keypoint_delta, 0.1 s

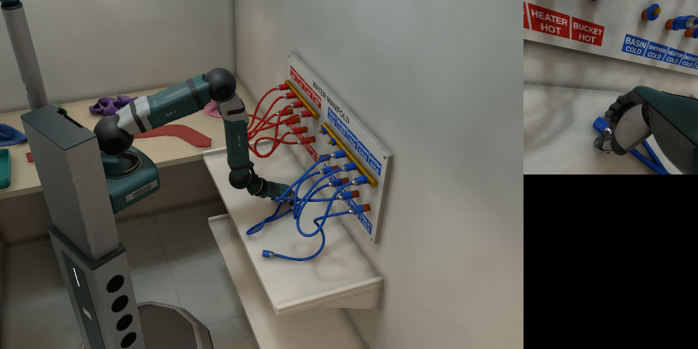R 76 1247 1540, 19 87 45, 97 -12 -20, 40, tips 15 17 124, 21 73 125, 4 72 124. Base. Camera 2046, 0 59 81, 100 0 0

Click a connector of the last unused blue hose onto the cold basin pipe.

R500500500505499499496500500t500502499i500500500m500499501 B500500500
